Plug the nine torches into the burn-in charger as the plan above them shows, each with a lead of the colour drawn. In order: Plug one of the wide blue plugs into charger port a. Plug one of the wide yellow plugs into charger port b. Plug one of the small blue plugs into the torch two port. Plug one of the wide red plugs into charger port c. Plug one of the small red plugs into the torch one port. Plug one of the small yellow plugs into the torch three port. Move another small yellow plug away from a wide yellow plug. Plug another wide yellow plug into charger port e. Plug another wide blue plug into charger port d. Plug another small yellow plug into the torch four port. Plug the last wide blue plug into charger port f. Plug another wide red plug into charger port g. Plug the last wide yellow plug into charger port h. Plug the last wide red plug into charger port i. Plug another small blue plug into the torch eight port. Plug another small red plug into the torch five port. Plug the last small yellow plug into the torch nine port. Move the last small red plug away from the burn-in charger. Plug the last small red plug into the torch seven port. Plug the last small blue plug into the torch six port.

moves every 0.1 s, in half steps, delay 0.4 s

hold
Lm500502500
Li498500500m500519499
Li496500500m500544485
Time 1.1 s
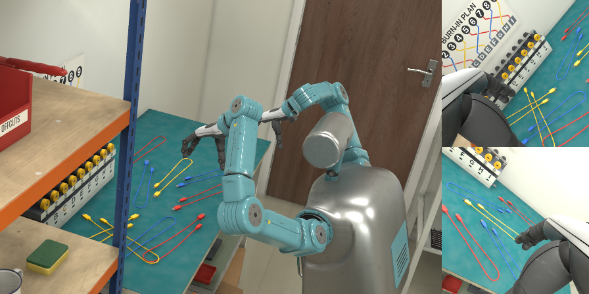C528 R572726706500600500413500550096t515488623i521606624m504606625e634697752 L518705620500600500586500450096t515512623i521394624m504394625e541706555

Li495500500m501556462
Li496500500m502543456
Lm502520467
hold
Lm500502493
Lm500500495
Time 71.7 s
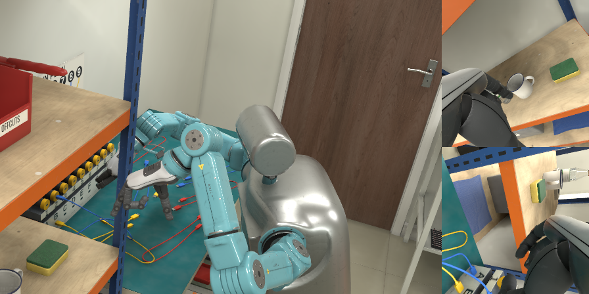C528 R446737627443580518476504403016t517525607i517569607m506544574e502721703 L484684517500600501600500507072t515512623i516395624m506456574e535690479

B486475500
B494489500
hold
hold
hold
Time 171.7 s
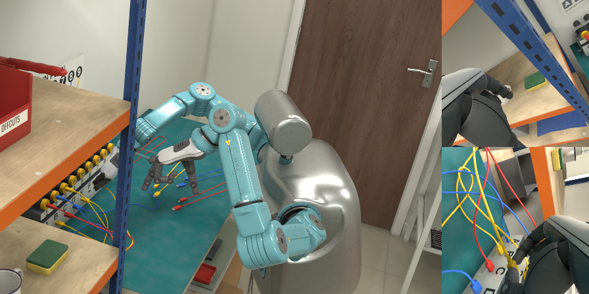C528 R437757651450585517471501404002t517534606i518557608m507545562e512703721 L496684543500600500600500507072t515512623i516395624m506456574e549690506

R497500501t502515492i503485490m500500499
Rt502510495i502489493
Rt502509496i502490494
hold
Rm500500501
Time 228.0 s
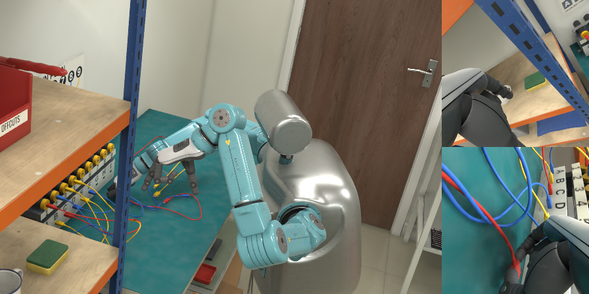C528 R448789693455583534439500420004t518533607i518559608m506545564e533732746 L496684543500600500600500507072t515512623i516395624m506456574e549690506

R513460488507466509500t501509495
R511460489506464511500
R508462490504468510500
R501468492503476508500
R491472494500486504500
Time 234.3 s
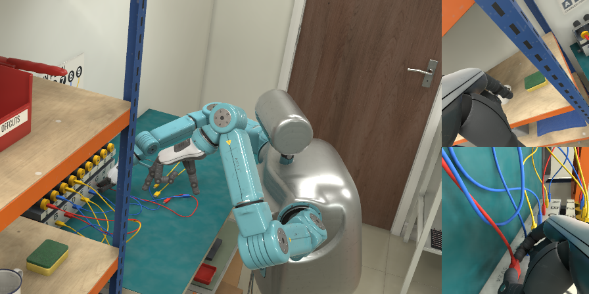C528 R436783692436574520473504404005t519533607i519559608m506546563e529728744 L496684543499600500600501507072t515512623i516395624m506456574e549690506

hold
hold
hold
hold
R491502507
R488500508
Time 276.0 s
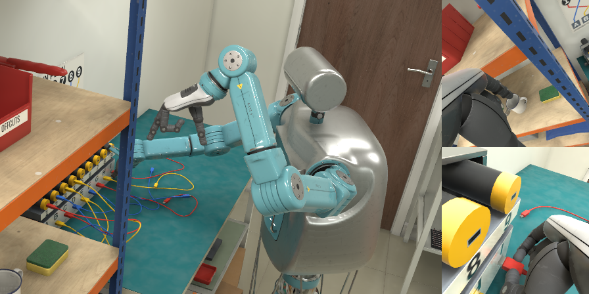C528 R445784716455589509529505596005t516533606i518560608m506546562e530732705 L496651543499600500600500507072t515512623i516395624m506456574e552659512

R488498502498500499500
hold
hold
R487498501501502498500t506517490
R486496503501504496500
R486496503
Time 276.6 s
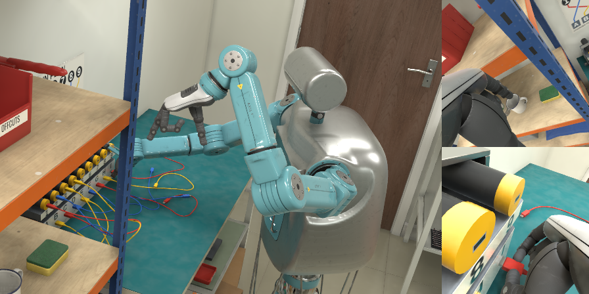C528 R445784717457590508529505595004t516533606i518560608m506546562e528731704 L496651543499600500600501507072t515512623i516395624m506456574e552659512

hold
hold
hold
hold
R489498500500504500500
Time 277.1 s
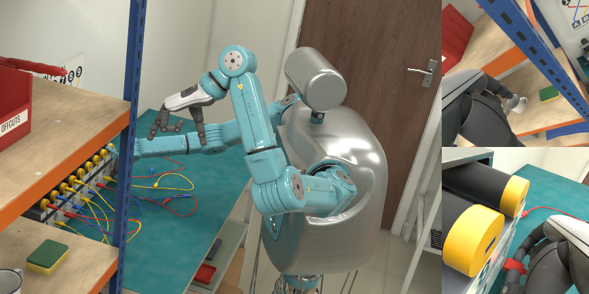C528 R444783717459591510531504595005t516533606i518560608m506546562e527729702 L496651543499600500600501507072t515512623i516395624m506456574e552659512

hold
R489496500499504502500
R491498501
hold
hold
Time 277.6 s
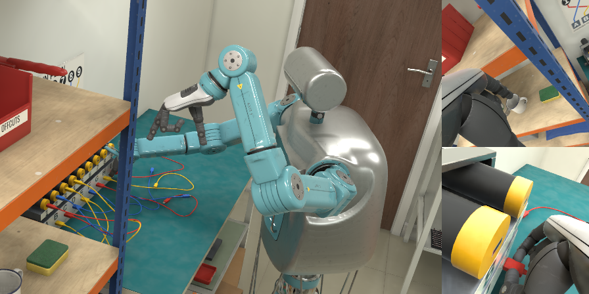C528 R444784717459591511533504594005t517533606i518560608m506546562e526728701 L496651543499600500600501507072t515512623i516395624m506456574e552659512

R490498503
R488498504
hold
R488496502
R494496500
R501496498t502513492i503485491
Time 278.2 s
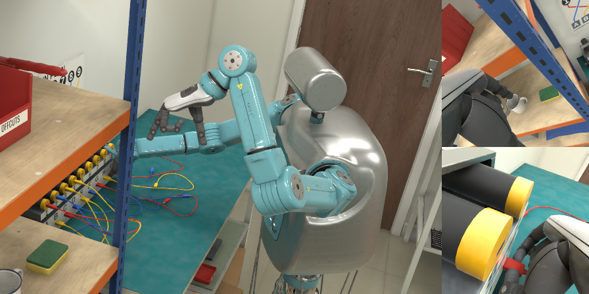C528 R444784717459591511534504594005t517533606i518560608m506546562e525728699 L496651543499600500600500507072t515512623i516395624m506456574e552659512

Rt501505498i501495498
Rt500499500i500501500
Rt499498500
Rt500497500i499502500
Rt500497500i499502500
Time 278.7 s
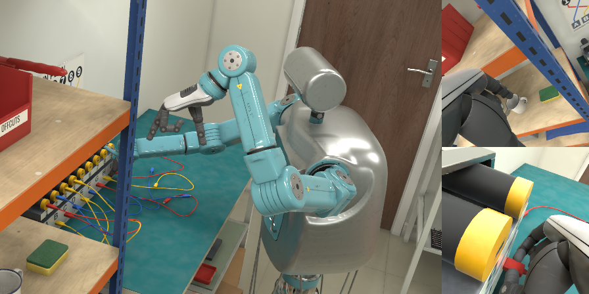C528 R444784717459590511534504594005t517533606i518560608m506546562e526728700 L496651543500600500600500507072t515512623i516395624m506456574e552659512

Rt500496500i499506499m500499502
Rt500496500m500498506
Rt500495501i500503500m500498507
Rm500499507
R503500499m500500506
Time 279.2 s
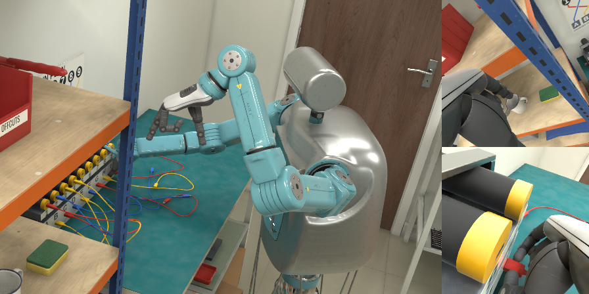C528 R443783717458590511534504594008t517531606i518562608m506546562e525728700 L496651543500600500600500507072t515512623i516395624m506456574e552659512

R507492499
R512482496m500500503e508502523
R517462494t501501500e510502534
R522444494t500499499i499502499
R525428493500498496500t500500499
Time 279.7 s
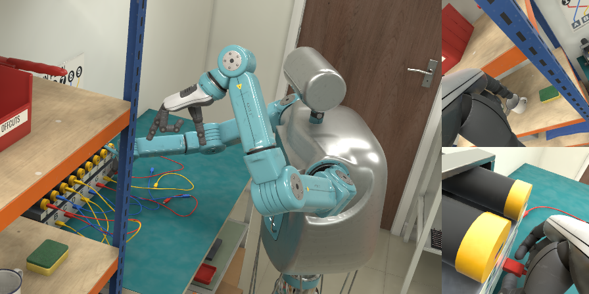C528 R444783717459590511534505594014t517526607i518567608m506543571e526728701 L496651543500600500600500507072t515512623i516395624m506456574e552659512

R526418493499494491500
R529418492495488485500i500501500
R527426491493484480500e495468535
R523444490496482479500e486432552
R526468495497486480500e487418559
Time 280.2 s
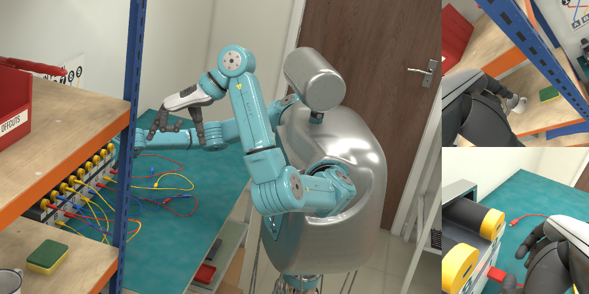C528 R448774715459590511534504594015t517525606i517567608m506543574e529729709 L496651543500600500600500507072t515512623i516395624m506456574e552659512

R532480502496490479500e495436545
R528482500495490481500e498450532
R534478496495484474500e498442532
R549478491496476466500e499430534
R562482490497470458500e501426530
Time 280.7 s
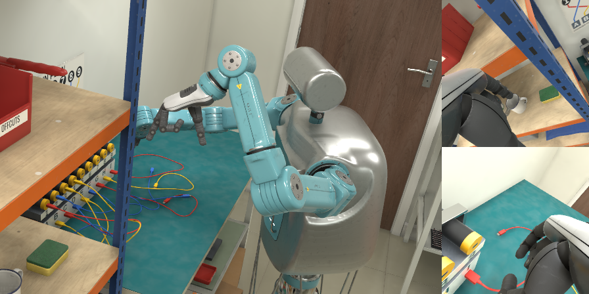C528 R456756712473596503521503598016t517525606i517569607m506543574e527717720 L496651543500600500600500507072t515512623i516395624m506456574e552659512

R566488490499468454500e499432519
R566494490501468453500e496440509
R565498487506468453500e494446500
R570502487507470455500e493452495
R573504484509470456500e493456491
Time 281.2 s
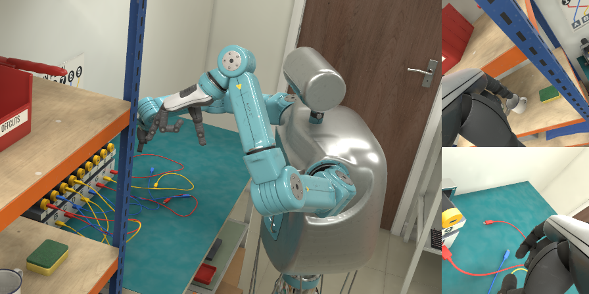C528 R469751711499600498504502600016t517525606i517569607m506543574e527701729 L496651543500600500600500507072t515512623i516395624m506456574e552659512

R578506484509472461500e492464488
R579508484511476468500e495470491
R579508486509484478500e498472495
R571508490505490487500e500472496
R556506490e500474496
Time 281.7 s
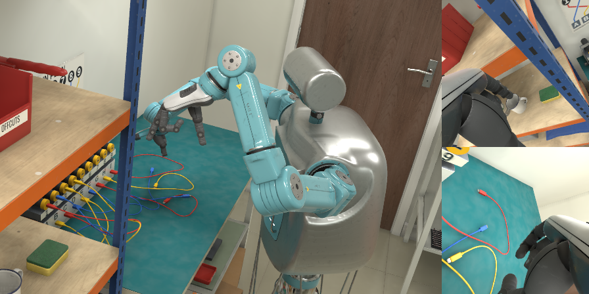C528 R489750708538592509476500597016t517525606i517569607m506543574e526687730 L496651543500600500600500507072t515512623i516395624m506456574e552659512

R540504492e500480496
R523502496
hold
R502500501501500498500
hold
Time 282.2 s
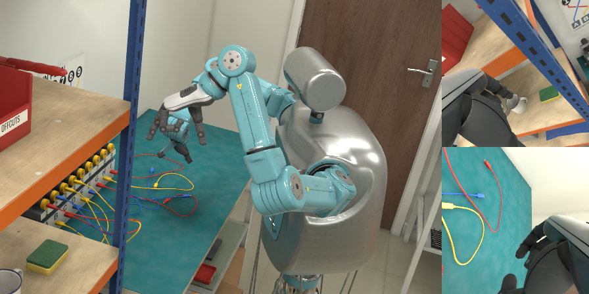C528 R509752705551583521463500593016t517525606i517569607m506543574e526679728 L496651543500600500600500507072t515512623i516395624m506456574e552659512

hold
L500502500
R501512498e501532509 L498512499e499508497
R498528499e499556513 L496528500e497524497
R497544501e494560510 L494546500501500498500e494540493
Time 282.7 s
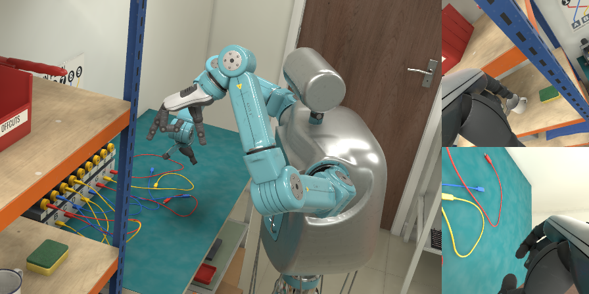C528 R512752705552583521463500593016t517525606i517569607m506543574e526678728 L496651543500600500600500507072t515512623i516395624m506456574e551659512

R497552501e490552504 L496554500e495548491
R500554500e488548502 L500554500e496548488
R500544500e490540503 L503542499e497540490
R500534500e490534503 L503532499e499532493
R502526501e493530506 L504526501e497528497
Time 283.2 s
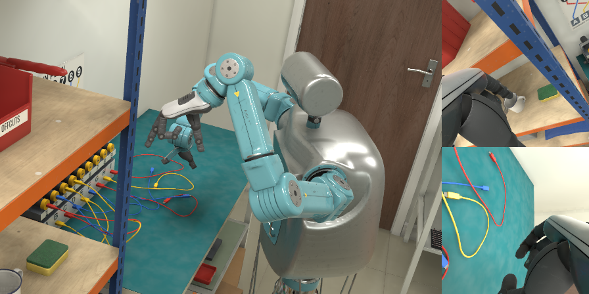C528 R512758705552583521463500593016t517525606i517569607m506543574e525687730 L495657543500600500600500507072t515512623i516395624m506456574e551664511

R502514501e495522507 L504514501500500500500e496518500
L504502500
hold
R501500498
hold
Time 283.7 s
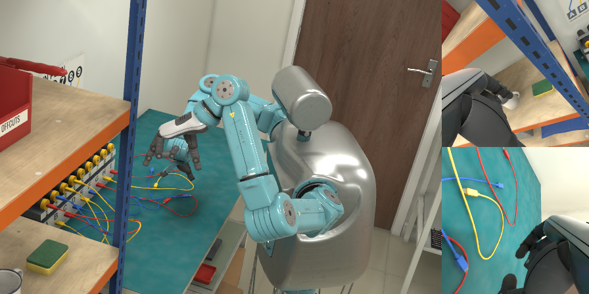C528 R512768705552583521463500593016t517525606i517569607m506543574e523698731 L495668543500600500600500507072t515512623i516395624m506456574e550675509

hold
R500508500
R500518500t500503499i500497499m500500499e494496493
R500530500t500501500i500498500m499500500e490494487 L500500500
R498538499t500503499i500497499m500500499e490504487
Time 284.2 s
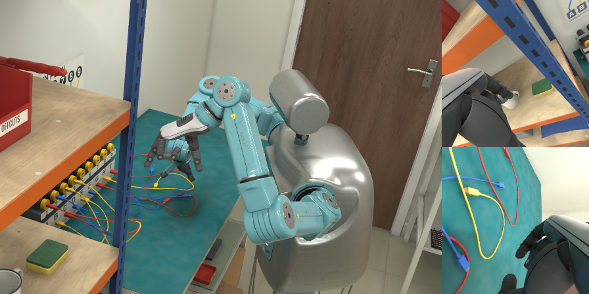C528 R512769705552583521463500593016t517525606i517569607m506543574e522699731 L496668543500600500600500507072t515512623i516395624m506456574e550675509

R500542500498500499500t500500501i500500501m500500501
R502542501
R500534500
R498522499
R498512499 L500500500
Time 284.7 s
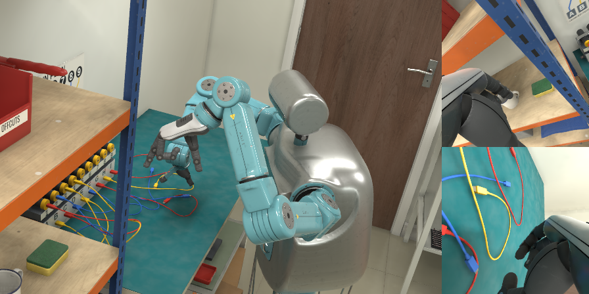C528 R512775705552583521463500593013t517527606i517567607m506543574e521699729 L496668543500600500600500507072t515512623i516395624m506456574e550675509

R500504500
hold
hold
R509504495t500501499i500498499
R516510487t501506498i501494498m500500498
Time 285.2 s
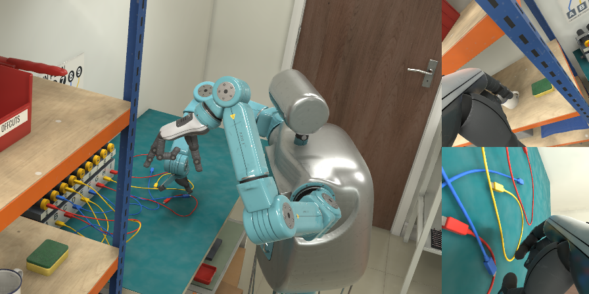C528 R512782705552583520463500593013t517527606i517567608m506543574e519703728 L496668543500600500600500507072t515512623i516395624m506456574e550675509

R526518478t500502499i500498499m500501500
R529522475t501506498i501494498m500500498
R527528476t500499501i500500501m500500501
R520532482t500503500i500496499m500500499
R512528492t500497502i500503502m500500501
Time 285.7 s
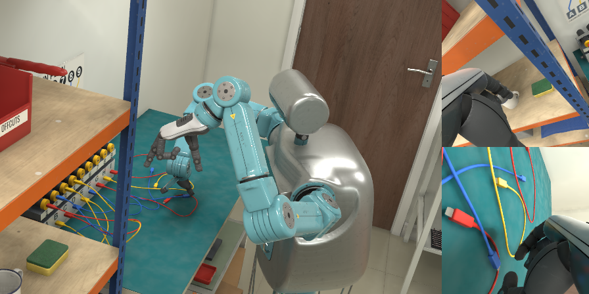C528 R514784703552583521463500593009t517530605i518564607m506543573e519704727 L496668543500600500600500507072t515512623i516395624m506456574e550675509

R505520498i500503501
R504512501
R506510507
R512510513
R519510518i499504503e507498514
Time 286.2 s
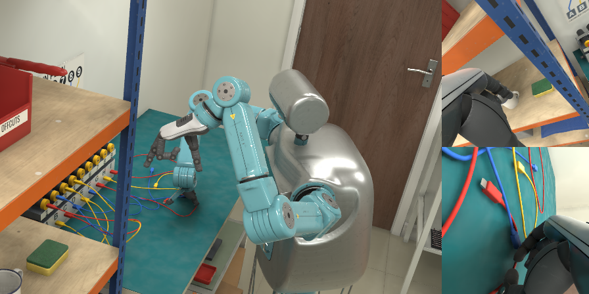C528 R519791699552583521463500593005t518532606i518561607m506543573e517710723 L496668543500600500600500507072t515512623i516395624m506456574e550675509

R517510522
R512506524i499504502
R507506526i500500499
R502506529i500499499
R495506528t499501500i500498499
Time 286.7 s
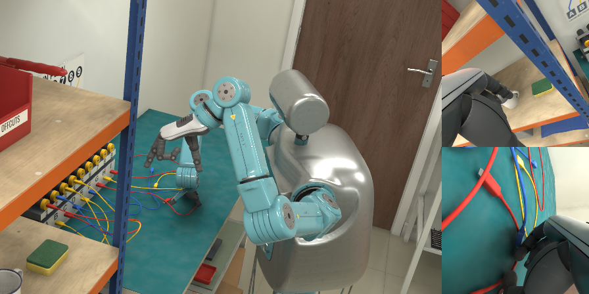C528 R521791700551583521463500593009t518529606i518563607m506543574e517710724 L496669543500600500600500507072t515512623i516395624m506456574e550675509

R493504529
R489504523
R483504515t501503500
R479502504
R475502497t501502500i499503502
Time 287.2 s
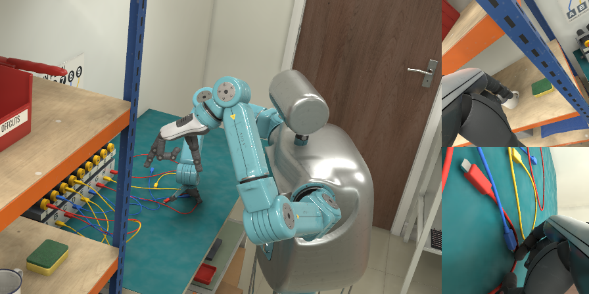C528 R522792705552583520463501593011t517528607i518564607m506543574e520709728 L496668543500600500600500507072t515512623i516395624m506456574e550675509

R474502494
R477502493
R478502491t501499500
R480502490
R484504491t500498500
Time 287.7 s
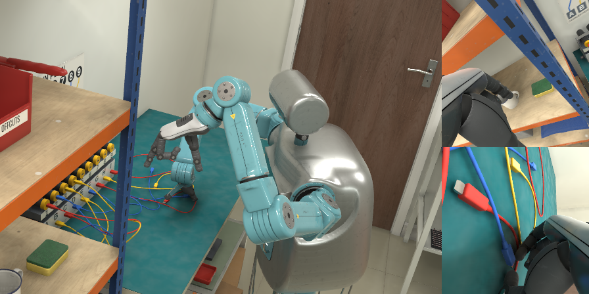C528 R518792707552583520463501593008t517530606i518564607m506543574e520708729 L496668543500600500600500507072t515512623i516395624m506456574e550675509

R490504492
hold
hold
Ri500499500
Rt500505500i501495500
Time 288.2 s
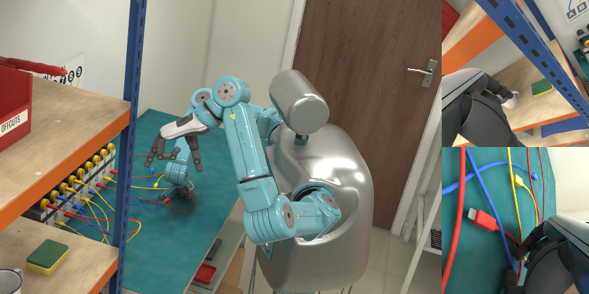C528 R513792705552583521463500593009t518530606i517565608m506543574e518709726 L496668543500600500600500507072t515512623i516395624m506456574e550675509

hold
Ri501495500
Ri501495500
Ri501495500
Rt500501500i500495500
Rt500502500i500495500
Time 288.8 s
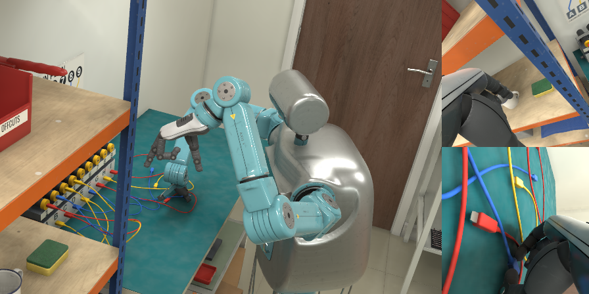C528 R512792705552583521463500593006t518532606i518564608m506543574e518709725 L496668543500600500600500507072t515512623i516395624m506456574e550675509

Rt500501499i500497499
Rt501508495i502491495m500500498
Rt502515490i503485490m500500497
Rt503517489i504483489m500500497
R498502499t502518489i503482489m500500497
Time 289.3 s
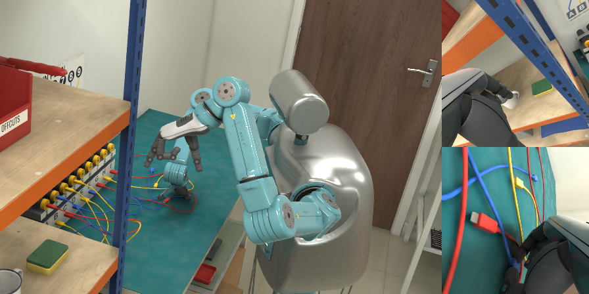C528 R512792705552583521463500593001t517535607i518559608m506543574e518709725 L496668543500600500600500507072t515512623i516395624m506456574e550675509

Rm500500497
Rm500500497
Rt502518489m500500497
hold
Rm500500497
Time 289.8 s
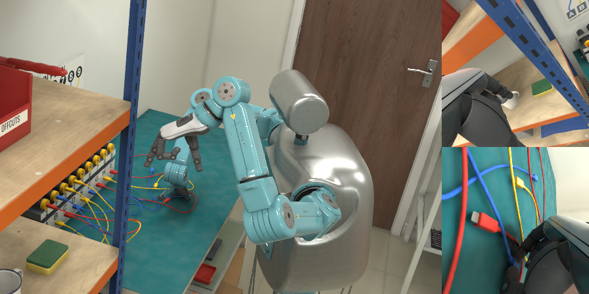C528 R512792705552583521463500593000t518535606i519558607m506543571e518709725 L496668543500600500600500507072t515512623i516395624m506456574e550675509

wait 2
R500496500m500501498
R500486500
R500470500t502517490i503483489m500501498e502478505
R500460500t502513493i502487492m500501498e504472506
R500454500t501509495i501490494m500501498
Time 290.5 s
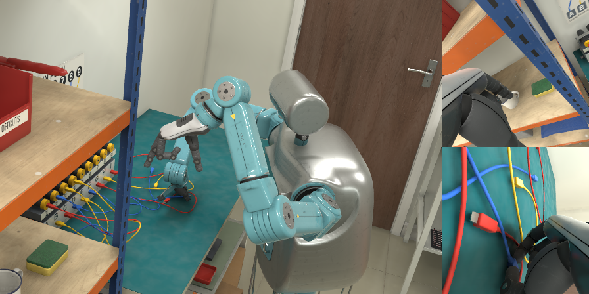C528 R512792705552583521463500593000t518536606i519558607m506543565e518709725 L496668543500600500600500507072t515512623i516395624m506456574e550675509

R500456500t501508495i502491495
R500466500
R497476501m500500501
R500488500
hold
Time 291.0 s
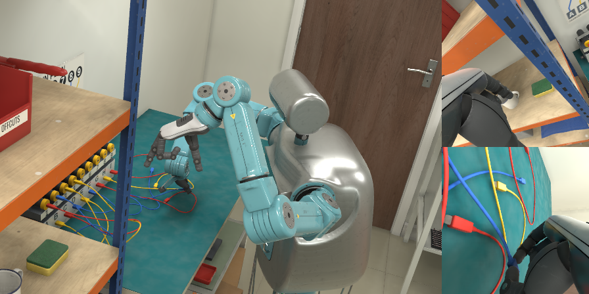C528 R512784704552583520463500593001t518535606i518558608m506545562e519703727 L496668543500600500600500507072t515512623i516395624m506456574e550675509

R500500500
hold
hold
R494492500
R486482499500496500500
R477472497500490500500
